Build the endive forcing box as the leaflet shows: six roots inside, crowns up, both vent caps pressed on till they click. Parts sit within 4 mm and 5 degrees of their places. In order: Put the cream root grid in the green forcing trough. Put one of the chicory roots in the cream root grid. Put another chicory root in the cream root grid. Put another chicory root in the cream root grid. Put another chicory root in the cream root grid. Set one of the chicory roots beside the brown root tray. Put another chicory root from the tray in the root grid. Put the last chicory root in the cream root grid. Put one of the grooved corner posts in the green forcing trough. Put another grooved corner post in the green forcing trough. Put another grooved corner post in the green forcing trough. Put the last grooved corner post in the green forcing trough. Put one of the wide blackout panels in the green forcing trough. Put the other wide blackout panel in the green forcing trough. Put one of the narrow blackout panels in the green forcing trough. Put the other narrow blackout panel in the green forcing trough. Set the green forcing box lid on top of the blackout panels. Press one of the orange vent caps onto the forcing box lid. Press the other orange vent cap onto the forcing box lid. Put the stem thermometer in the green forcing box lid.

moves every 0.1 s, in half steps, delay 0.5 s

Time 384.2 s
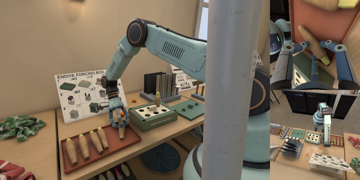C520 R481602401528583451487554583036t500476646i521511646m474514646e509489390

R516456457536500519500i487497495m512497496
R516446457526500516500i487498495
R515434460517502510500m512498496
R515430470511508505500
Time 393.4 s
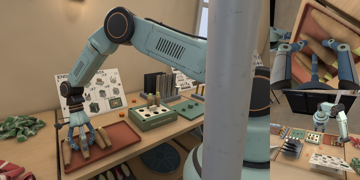C520 R443602366523589460456546577048t500468647i528516646m473516647e491494368

R500500500
Rt500505500i495497500m505497500
hold
Rt500505500i495497500m505497500
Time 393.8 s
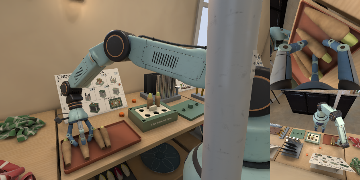C520 R441602370527584452458555572049t500468647i528516647m473516647e490502371

Rt500499500i499499500m505497500
Rt500503499i496497498m504497498
Rt500507498i491495497m507495497
Rt500510497i488493495m509494496
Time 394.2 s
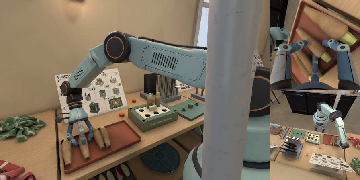C520 R440602371527583452458555572045t500469647i526515647m474516647e490503371

Rt500508498i491495497m507496497
hold
hold
R502492499504500502500
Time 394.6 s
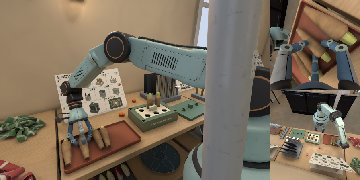C520 R440602371527583452458555572041t500470647i525514647m477513647e490503371

R502482496512500506500
R505464489523500511500
R509452481532500517500
R513446473534498520500t500505498i491495496m509497496
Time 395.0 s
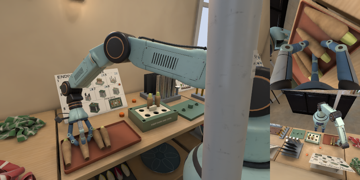C520 R440602371527583452458555572038t500471647i523513647m477513646e490503371

R518448470534498520500i489495496m511496496
R520454466537500520500t500504498i488495495m512496495
R522456462536500519500m512497496
R523450459528500515500i487497495
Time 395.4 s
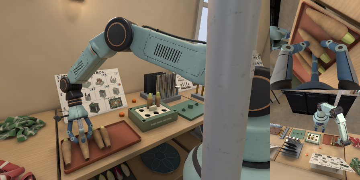C520 R441596369520592465455540580036t500475646i523513647m477512646e494486366

R521440460520500510500
R519432469512504506500
R522430479507508503500t500502499i487498495m513498495
R537434503511518505500
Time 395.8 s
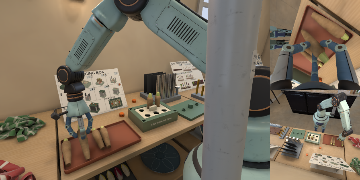C520 R445587363507599488451514586033t500477645i523511646m478511646e501469358

R551440530516526506500t500501500
R562450552519530506500i488498496m512498496
R565466567521532505500
R566476575521532505500i487498496
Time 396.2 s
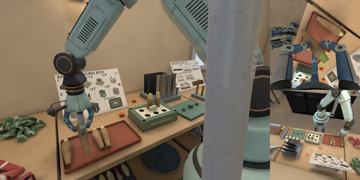C520 R450572356499600502453498588033t500477645i522511646m478512646e515452347

R566484578522530504500m513498496
R564488579521530502500i486498495
R563492581522530499500t500501500
R563492581522530499500i486498495
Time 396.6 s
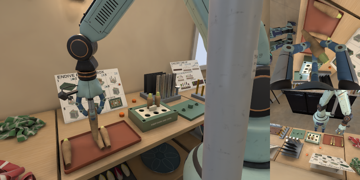C520 R463561366495599516473483595033t500477645i522512646m478512646e530443346

R564492582522530499500m513499495
R564492582522530496500t500500499i487499495
R562494583523532494500
R559498583523532494500
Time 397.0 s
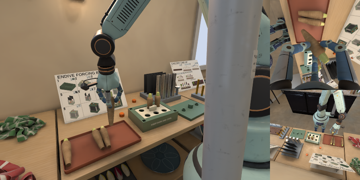C520 R477558384498595532496468595033t500477645i522512646m478512646e538439348

R562504583523532494500t500500501
R563516581521532492500
R556526575520530490500
R543536560520528490500
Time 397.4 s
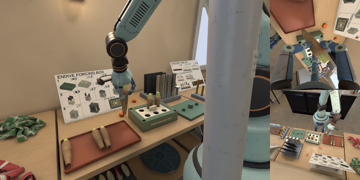C520 R491556402508589545516454587033t500477645i522512646m478512646e541439350

R528540539516522491500
R514532520510514493500
R506522508505508497500
hold
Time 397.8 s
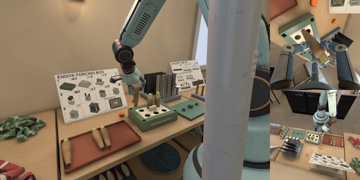C520 R504559419524580554533441573033t500477645i522512646m478512646e537442357

hold
hold
R500514503495500503500
R501530504492500506500
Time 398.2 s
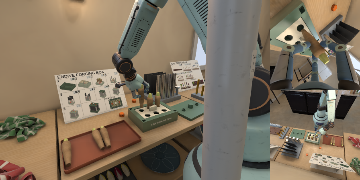C520 R508565425534575557538434564033t500477645i522512646m478512646e531447362

R501544504492500503500
R501554502496500501500
R500554500498500501500
R500546500
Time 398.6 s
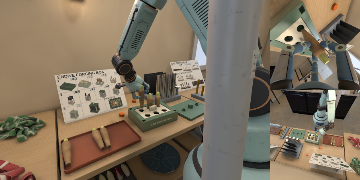C520 R508567425534576556539435565033t500477645i522512646m478512646e529449364

R500530500
R500518500
hold
hold
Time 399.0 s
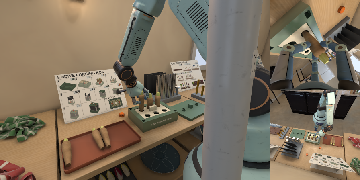C520 R508578426533578553540438567033t500477645i522512646m478512646e524454369

Rt500504498i490494496m510494496
hold
R500502500t500503498
Rt500499500i493497498m506497498
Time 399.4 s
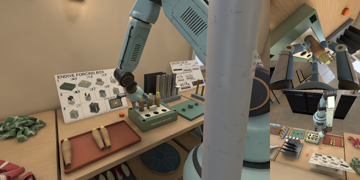C520 R509582426533578553540438567034t500477645i522513646m478513646e522457371

Rt500494501i500501500m500501500
Rt500491502i505504501m495504501
Rt500491502i505504501m495504501
Rt500495501i505504501m495504501
Ri502501500m497502500
Rm499500500
R499498498t500499500i501500500m499500500
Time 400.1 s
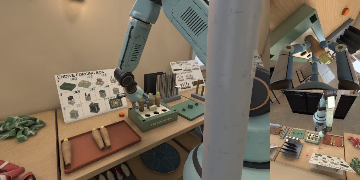C520 R509582426533578553540438567034t500476645i523512646m477512646e522457371

R497484495
R495466489498498501500i499500500m501500500
R489446481495494503500i499500500
R481438470492488506500t500501500
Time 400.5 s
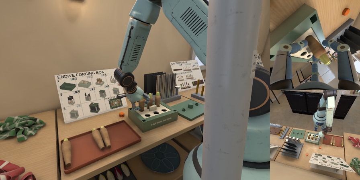C520 R509583426533578553540438567049t500468647i528516647m472516647e522457371

R467450450484474512500
R449470433474462516500
R441492424470456517500
R436510421467454516500
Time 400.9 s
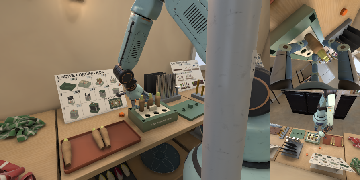C520 R507576423531580552540439569049t500467647i528516647m472516647e526452366

R438522424465456513500
R439526428465458510500
R443528435469462508500
R449530438470464507500
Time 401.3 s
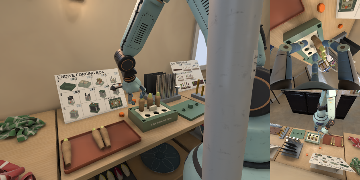C520 R498568412513588546528453584048t500468647i527516647m472516647e534444359

R447530437469464505500
R442532433467462502500
R439534428467460499500
R436538425466460497500
